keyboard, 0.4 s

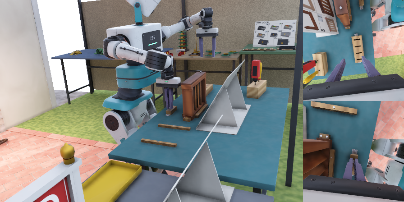R 62 535 1519, 0 100 0, -90 0 45, 8. L 335 314 1821, 0 100 -1, -89 0 45, 66. Base. Camera 577, -2 31 95, 100 8 0

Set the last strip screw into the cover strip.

R> r14 x8
